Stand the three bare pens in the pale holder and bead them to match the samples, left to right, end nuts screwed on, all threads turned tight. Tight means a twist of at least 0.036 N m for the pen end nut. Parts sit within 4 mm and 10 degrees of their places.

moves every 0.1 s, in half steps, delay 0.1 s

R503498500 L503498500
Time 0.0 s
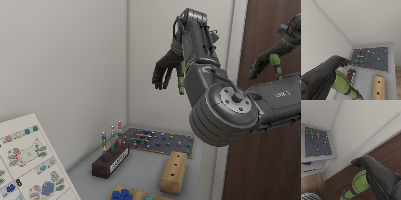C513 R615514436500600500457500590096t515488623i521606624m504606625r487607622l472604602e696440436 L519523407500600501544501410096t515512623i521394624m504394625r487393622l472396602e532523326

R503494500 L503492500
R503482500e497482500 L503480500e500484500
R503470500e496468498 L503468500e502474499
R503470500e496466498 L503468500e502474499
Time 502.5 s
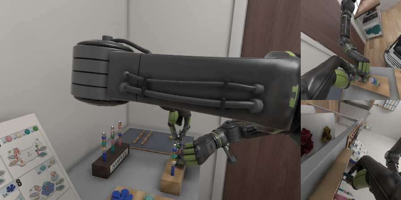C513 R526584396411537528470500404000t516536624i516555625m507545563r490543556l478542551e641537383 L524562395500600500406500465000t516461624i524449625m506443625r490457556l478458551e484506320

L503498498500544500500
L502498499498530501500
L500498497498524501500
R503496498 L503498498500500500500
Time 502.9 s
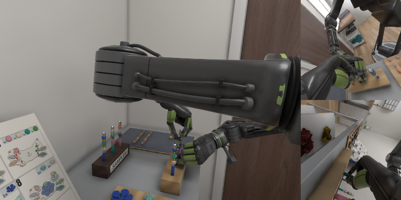C513 R526584396411537528470500404000t516536624i516555625m507545563r490543556l478542551e641537383 L524562396501600500400501508000t516461624i524447625m506444625r490457556l478458551e488507329

Lt501485494i498507497m500508496
hold
hold
hold
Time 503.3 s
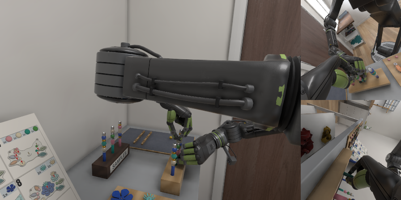C513 R526584396411537528470500404000t516536624i516555625m507545563r490543556l478542551e641537383 L524562396501600501400501508000t517460624i524448625m506444625r490457556l478458551e488507329

L502496499500504500500
L502496499500524500500
L503496498500544500500t499488496i498505498m500507497
L503496498501552502500t498491497i498504498m500505498
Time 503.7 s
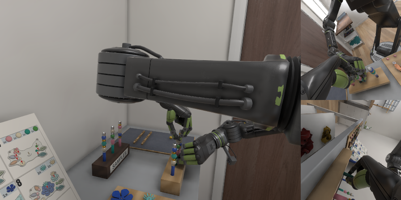C513 R525584396411537527470500404000t516536624i516555625m507545563r490543556l478542551e641537383 L524562396501600501401501516000t518460624i524448625m506444625r490457556l478458551e490507331

Rt500516495i503482493 L502498499500550503500t498491497e533498545
R503498498t500513496i503485494 L502496499498550501500
Rt500516495i503482493 L502496499500550500500
Rt500509497i502487495 L503498498500550500500
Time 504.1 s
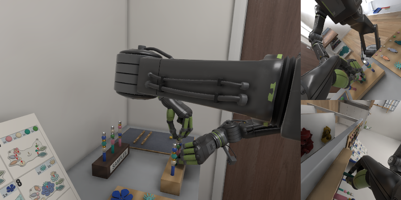C513 R526584396411537528470500404000t516537624i516556626m507545563r490543556l478542551e640537383 L524562396501600501412500547000t519460624i524446625m505445625r490457556l478458551e496507339

L504496499500550500500e535496539
L504496499501548502500
L503496500501544502500
L503496498498526501500
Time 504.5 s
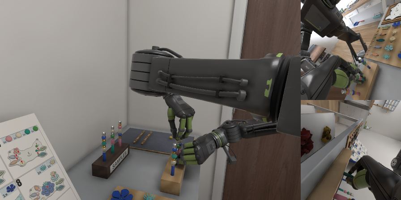C513 R525584396411537527470500404000t515536624i516556626m507545563r490543556l478542551e640537383 L524562396501600501440500580000t519461624i524446625m505444625r490457556l478458551e502507346

Rt501513496i503485494
Rt501515495i503483493
Rt501517494i504481492 L502496499501500502500t497489496i498507498m500506497
Rt501519493i504478490 Lt497487495
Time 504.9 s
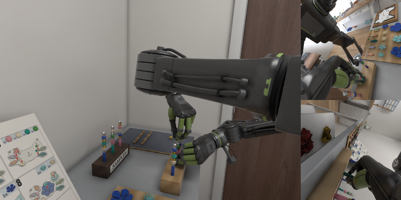C513 R525584396411537527470500404000t516536624i516556626m507545563r490543556l478542551e640537383 L524562396501600500449501586000t520461624i524446625m505444625r490457556l478458551e504507348

Rt501523491i502475488 L503496498t497490496i499506498m500505498
L503496498500498500500t499497499i500502499m500502499
Rt503523491 L503498498500496500500t500502500i500499499m500499500
Rt505523491 L503498498500492500500t500504500i500496500m500496500
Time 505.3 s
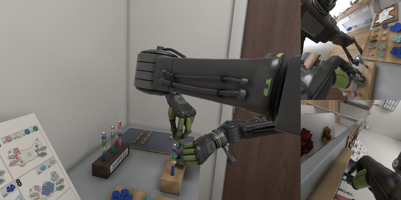C513 R526584396411537527471500404000t514536624i517555625m507545563r490543556l478542551e640537383 L524562396501600500449500586000t520461624i524446625m505444625r490457556l478458551e504507348

L503498498500486500500t499505500i500495500m500494500
Rt505520493i504479491 L502498496500472500500t497509500i500490500m500492500r500502504l500502503
Rt504513496i502486495 L502498496501456502500t496507500m501492500l500501503e480498480
Rt504510497i502489496 L502498496501432502500i499495500m501497500r500502507l501502506
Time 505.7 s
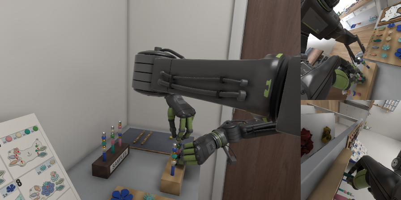C513 R526584395411537527471500404000t514536624i516555625m507545563r490543556l478542551e640537383 L524562396501600500438500579012t519466624i524440625m505438625r490457556l478458551e502507346

L502498496500410500500i500499500r500500504l500501503
L501498494500400500500t499500500m500502500r500500503l501502504e444502427
L501498494500398500500r500500502l501501503
L504496495502398499500r500500502e452494416
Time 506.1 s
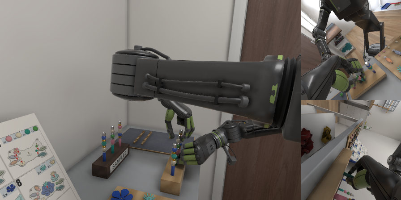C513 R526584396411537527471500404000t515535624i516555626m507545563r490543556l478542551e640537383 L524563396500600500404500528021t516471624i524435625m506435625r490459562l478461556e492507334

L505496496502398499500r500500502
L503496498502400499500r500500502l500500501
L503496498501404502500e479476436
L505498496501422502500r500501501
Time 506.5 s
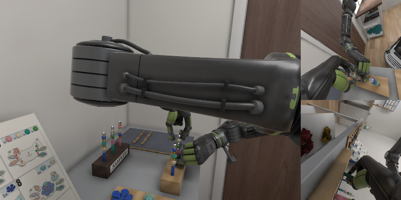C513 R526584395411537527471500404000t515535624i516555626m507545563r490543556l478542551e641537383 L524562395501600500411500454020t516470624i524435625m506436625r490459565l479461559e482506316

L506496498502444499500
L504498499502470499500
hold
hold
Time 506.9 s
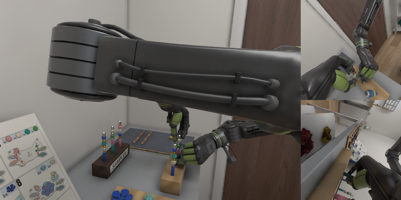C513 R526584396411537527471500404000t515535624i516555626m507545563r490543556l478542551e640537383 L524562395501600500439501421020t516470624i524435625m506436625r490460566l479461559e480502309

L503496498500500500500
hold
Lt499497500i500504500m500504500
L504498499
L507498503i500504500m500505500
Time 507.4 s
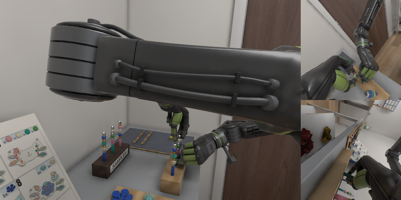C513 R526584396411537527471500404000t515535624i516555626m507545563r490543556l478542551e641537383 L524562395501600501440501420017t515469624i524437625m506438625r490460566l479461559e480502309

L505498504t500497500i500504500m500505500
Li500504500m500505500
Lt500497500i500504500m500505500
Lt500497500i499505500m500505500
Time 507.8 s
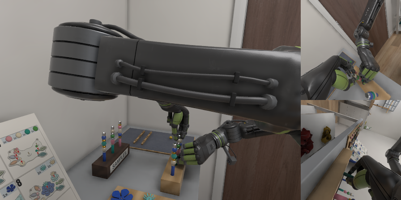C513 R526584396411537527471500404000t515535624i516555626m507545563r490543556l478542551e641537383 L524562396501600501439501420008t515466624i524442625m506444625r490460566l479461559e481502309

Rt504512497 Li499503500m500505500
Lt500499500i499501500m500501500
Lt501492497i499504498m500502498r500500498l500499499
L503498498t502486495i499507497m500504497r500500497l501500497
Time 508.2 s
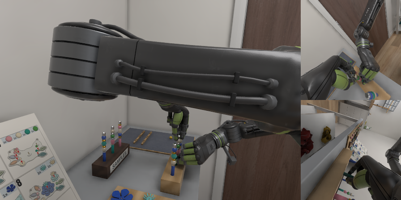C513 R526584395411537527471500404000t515535625i516555626m507545563r490543556l478542551e640537383 L524562396501600501439501420005t515466624i524443626m506447626r490460566l479461559e481502309

L503498498500502500500t501489497i499506498m500503498
L503498498500520500500i498507497m500503498r500500497l501500497
L503498498500542500500r500500497
L503498498500550500500t501490497i498508497m500503499l500500498e508506529
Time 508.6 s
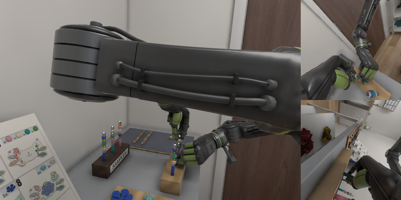C513 R526584395411537527471500404000t515535625i516556626m507545563r490543556l478542551e641537383 L524562396501600500431501427002t515463624i524443625m506449624r490460562l479461556e481502310

L504496499500548500500r500500497l500500498
L504496499500546500500
L503496498500544500500i499509497m500501500r500499497l500499498
L502496499500544500500
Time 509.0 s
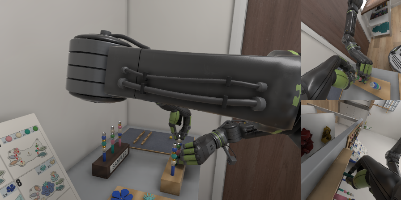C513 R526584396411537527471500404000t515536625i516556626m507545563r490543556l478542551e641537383 L524562396501600500412501452001t516463624i524443625m506450624r490460559l479461554e483504316

L503496500500544500500
L503496500501544502500t499491497r499499498l500499499
L502498499501544502500t499490496m500501499e520498542
L502498499500544500500
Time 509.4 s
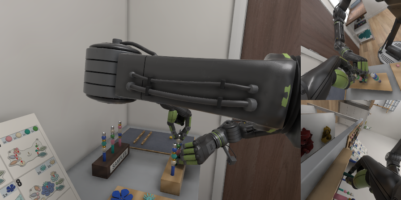C513 R525584396411537528470500404000t516536625i516556626m507545563r490543556l478542551e641537383 L524562396501600501401501484000t516462624i525444625m506450624r490459557l479460552e486506324

L502496499500544500500t499490496i497509497m500502499r500498499l500499499
Rt503513495i502486494 L503496498500544500500i497510497
Rt503515494i503484493 L503496498500542500500t498489497
Rt503517493i503482492 L502498499501532502500t498489496i498512496
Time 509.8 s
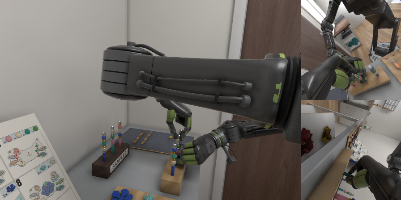C513 R525584396411537528470500404000t517536624i516556625m507545563r490543556l478542551e640537383 L524562396501600501402501522000t516462623i524443626m506450624r490457556l478458551e490506332

Rt503519493i504479491 L502498499501522502500t498487496
Rt503521492i505477489 L503496498498516501500t499487495m500502499
Rt503521491i505476488 L503496498498514501500t499486495i496512495
R503496498500500500500 L503498498503494500500i496513495m500504499
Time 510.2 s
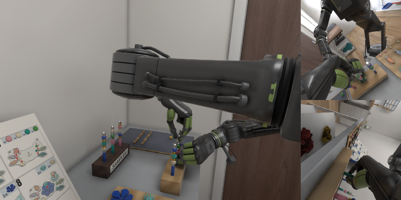C513 R525584396411537528470500405000t517537624i516555625m507545563r490543556l478542551e640537383 L524562397501600500407501536000t516461624i525443626m506450624r490457556l478458551e494507336

Rt502521492
hold
hold
hold
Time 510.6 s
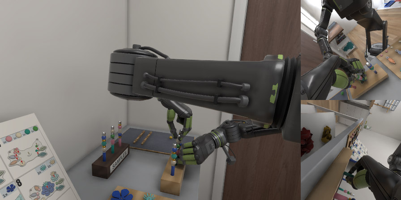C513 R525584396411537528470500405000t517538624i516555625m507545563r490543556l478542551e640537383 L524562396501600501406501534000t516461624i525444626m507451624r490457556l478458551e493507335

L503496500500524500500t499485494m499502499
L503496500500546500500
L506498501500544500500
L504498499500534500500
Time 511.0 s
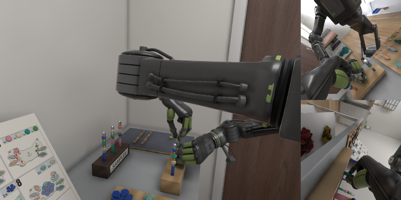C513 R525584396411537528470500405000t517538624i516554625m507545563r490543556l478542551e640537383 L524562397502600501415501553000t515461623i525444626m506451625r490457556l478458551e496508339

L503496498501530502500e522496524
L503496498501532502500
L503496498501536502500
L503498500501538502500
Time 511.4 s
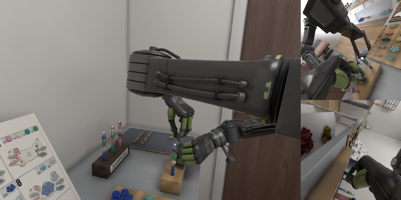C513 R525584396411537528470500405000t517538624i516554625m507545563r490543556l478542551e640537383 L524562397502600501431500572000t516460623i525443626m505451624r490457556l478458551e500507344

Rt501520491 L504496499500526500500t501486495i497511496m500506497
hold
hold
L502498496501500502500
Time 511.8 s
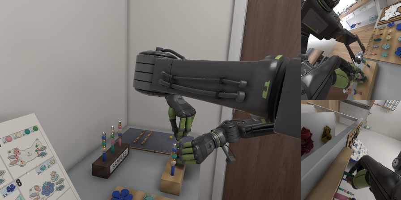C513 R525584396411537528470500405000t517538624i516554625m507545563r490543556l478542551e640537383 L525562397502600501442500582000t517459623i526444626m506451624r490457556l478458551e503507347

hold
L503496498
Lm500505497
L503496498500498500500t499493497i497507497m500500498r500501502l500501501
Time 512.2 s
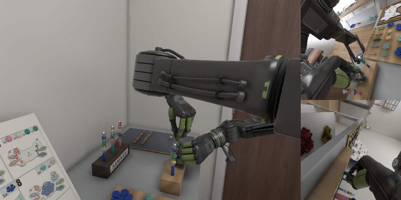C513 R524584396411537528470500405000t517538623i516554625m507545563r490543556l478542551e640537383 L524562397501600501442500582000t517459623i526443626m506452624r490457556l478458551e503507347

L503498498500496500500t498504500i498499499m501491501r500501503l501501503
L503498498500492500500t498511501i498492500m500487501r500502508l501503506
L503496498500486500500t498513502m501485502r500501505l501502507
Rt500520492 L503496498500472500500i498496499m501486502e490498490
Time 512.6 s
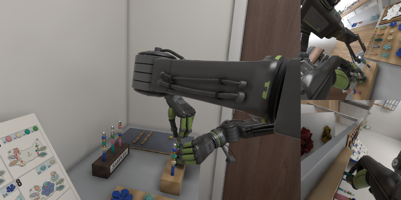C513 R524584396411537528470500405000t517538623i516554625m507545563r490543556l478542551e640537383 L524562397501600501438500579010t516465623i525436626m506444624r490459561l479461555e503507347

L503498498500458500500t499504501m501491501r500500502
L504498495500434500500i500500499m500499500r500500502l500500501
Re500500500 L504498495500414500500i500501500m500502500r500500502l500500501e449502440
L501496494500406500500m500503500r500500502
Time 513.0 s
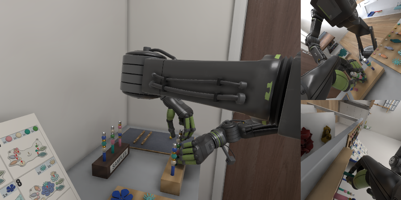C513 R525584396411537528470500405000t516538624i516554625m507545563r490543556l478542551e640537383 L524563397501600500412501548022t515471625i524435625m507433625r490459564l479461559e498508341

L504496495500404500500
L505496496502402499500r500501501e454494420
L505496496502404499500
L505496496500406500500
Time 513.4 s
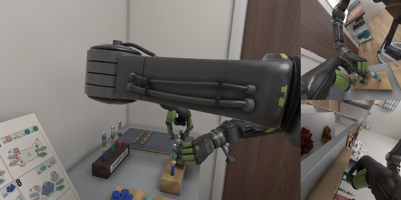C513 R524584396411537528470500405000t516538624i516554625m507545563r490543556l478542551e640537383 L524563397501600501403501478021t515471625i524436625m507435626r490460566l479461560e486506325

L505496496500408500500e479480441
L505496496502426499500
L505496496502446499500
L506498498500470500500
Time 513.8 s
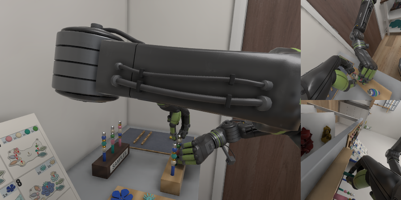C513 R525584396411537528470500405000t516538624i516554625m507545563r490543556l478542551e640537383 L524562396502600501433502426021t515471625i524436625m507435626r490460566l479461560e481503311

hold
L503498498501498502500
hold
L503496498500500500500
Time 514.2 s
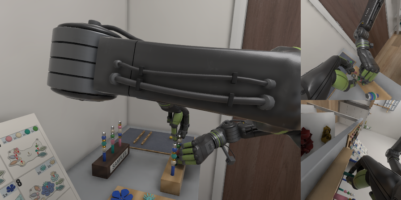C513 R525584396411537528470500405000t516538624i516554625m507545563r490543556l478542551e640537383 L524562396501600501440502420021t515471625i524436625m507435626r490460566l479461560e481502309

hold
hold
R503496498
hold
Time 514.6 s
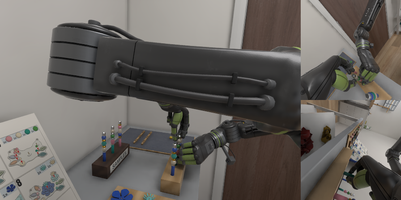C513 R524584396411537528470500405000t516538624i516554625m507545563r490543556l478542551e640537383 L524562396502600501440502420021t515471625i524436625m507435626r490460566l479461560e481502309

hold
hold
R503496498
hold
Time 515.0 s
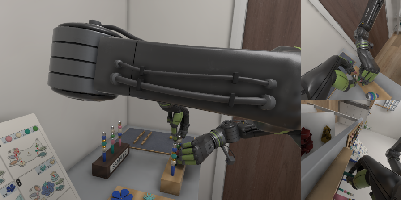C513 R524584396411537528470500405000t516538624i517553624m507545563r490543556l478542551e639537383 L525562396502600501440502420021t514471625i524436625m507435626r490460566l479461560e481502309

hold
hold
hold
R503496498
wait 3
Rt500513496i502487495
Rt500502499i500498499
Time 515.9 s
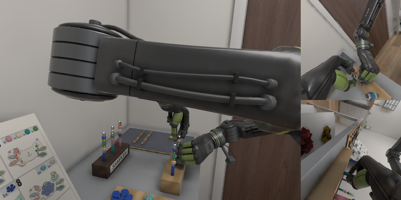C513 R524584396411537528470500405000t516539623i517553624m507545563r490543556l478542551e639537383 L525562396502600501440502420021t514471625i524436625m507435626r490460566l479461560e481502309

Rt500498500i500502500
Rt500497500i499504500
Rt500495500i499506500m500500502r500499501l500499501
Rt500494500i499507500m500501504r500499502l500500503
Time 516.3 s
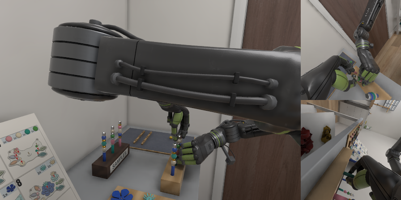C513 R524583396411537528470500405000t516536624i516555625m507545563r490543556l478542551e639537383 L525562396501600501440502420021t514471625i524436625m507435626r490460566l479461560e481502309

Ri499506501m500499505r500498506l500499503
Rt499498501m499498507r500499504l501498506
Rr501497504
Rr501498503l501500503
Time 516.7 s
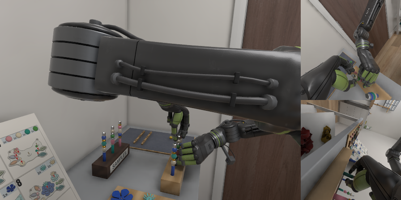C513 R524583396411537528470500405009t515530624i515563625m507544569r490541560l478540555e639537383 L525562396502600501440502420021t514471625i524436625m507435626r490460566l479461560e481502309

R506498498m500500502r500499503l501500502
R515498497m500500502r500500502
R521498495m500500502
Rm500500502r500501501l500500501
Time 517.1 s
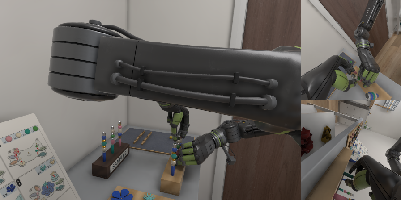C513 R525584396411537528470500405008t515530625i515563625m506543572r490539564l479539559e640537383 L524562396502600501440502420021t514471625i524436625m507435626r490460566l479461560e481502309

Rr500501501
hold
Rr500501501
Rt500507499i500495500
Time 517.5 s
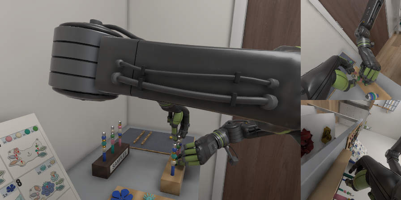C513 R527584395411537528470500405008t515530625i515563625m506543574r490540565l479539559e642537384 L525562396501600501440502420021t514471625i524436625m507435626r490460566l479461560e481502309

R502498499499498498500
R499498498i501494500
Rt501504500i501494500
Rt501503499i501496499
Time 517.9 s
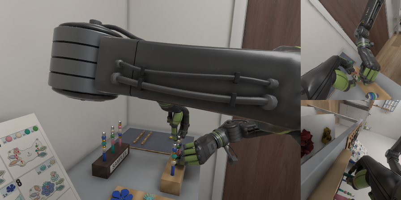C513 R526584395411538527471500404001t515536624i516559626m506543574r490540566l479539560e641537383 L525562396501600501440502420021t514471625i524436625m507435626r490460566l479461560e481502309

Rt501509497i501492497m500500498r500500498l500500498 Lt501499499
Rt501514494i502487494m500500497r500500497
Rt501514495m500500497l501500497
Rt501515495i502487495m500500497r500500497
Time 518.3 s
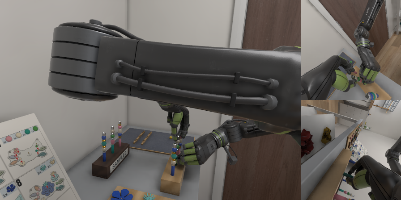C513 R526584395411538527471500404000t515536624i516557625m506544573r490540564l479539558e641537383 L525562396502600501440502420021t515471624i524436625m507435626r490460566l479461560e481502309

Rm500500497r500500497l501501498
Rm500500497l500500498
Rm500500497r500500497l500500498
hold
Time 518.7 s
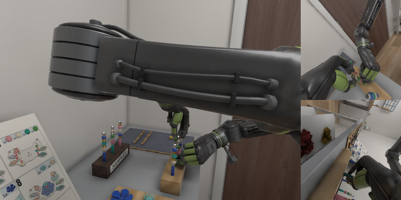C513 R526584395411538527471500404000t515536624i516557625m506544569r491540561l479540555e641537383 L525562396502600501440502420021t515471624i524436625m507435626r490460566l479461560e481502309

Rt502519493i503482493m500500497r499501497l500501498
Rt503523491i504478491m500500497l500501498
Rt503524490i504478490m500500497l500501498 Lt500499501
Rm500500497r500501498l500501498
Rm500501498
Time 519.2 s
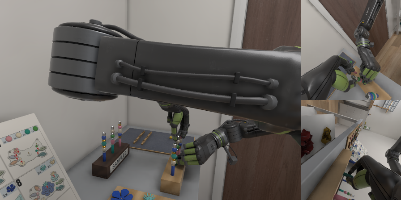C513 R526584395411538527471500404000t515537624i517556625m506544565r490541557l478541552e641537383 L525562396502600501440502420021t515471624i524436625m507435626r490460566l479461560e481502309

Rr500501499
Lt500499499
L502498496t500497499i500505500m500506500
L500498493
L499498491t500499500i500505500m500506500
